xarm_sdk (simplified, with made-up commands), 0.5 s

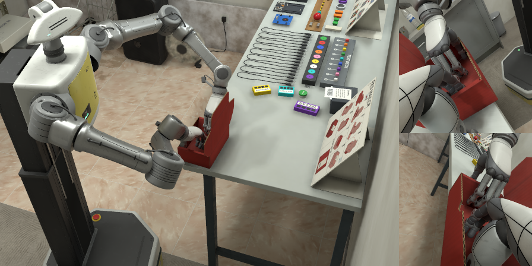R 461 151 839, 0 2 -100, 63 77 1, 54, tips 12 13 134, 24 83 136, 7 84 135, -11 85 131. L 527 286 851, 1 -1 -100, 24 97 -1, 57, tips 13 -15 134, 25 -88 136, 7 -89 135, -12 -89 132. Base. Camera 742 -1289 2240, -13 73 -67, 99 13 -4
right.set_servo_cartesian([461.3, 151.0, 838.7, 179.1, -0.4, 140.6])
right.set_gripper_position(446)
right.move_thumb(12.4, 12.7, 133.9)
right.move_index(24.4, 83.2, 135.7)
right.move_middle(6.8, 83.6, 135.4)
right.move_ring(-11.2, 84.6, 131.3)
left.set_servo_cartesian([527.4, 286.3, 850.8, -179.5, 0.6, 166.4])
left.set_gripper_position(468)
left.move_thumb(12.8, -15.3, 134.1)
left.move_index(24.9, -88.4, 135.8)
left.move_middle(6.5, -88.8, 135.2)
left.move_ring(-11.5, -88.9, 131.6)
base.move(0.0, 0.0, 0.0)

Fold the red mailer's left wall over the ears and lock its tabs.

right.set_servo_cartesian([461.1, 149.8, 832.7, 178.6, -0.4, 140.6])
right.set_gripper_position(457)
right.move_thumb(12.3, 11.7, 134.6)
right.move_index(24.3, 83.0, 135.7)
right.move_middle(6.8, 83.5, 135.4)
right.move_ring(-11.4, 84.3, 131.4)
left.set_servo_cartesian([528.2, 289.6, 846.6, -180.0, 0.4, 166.7])
left.set_gripper_position(52)
left.move_thumb(24.7, -75.7, 113.3)
left.move_index(25.0, -76.0, 135.7)
left.move_middle(6.4, -79.7, 136.1)
left.move_ring(-11.2, -77.4, 131.6)
base.move(0.0, 0.1, 0.0)
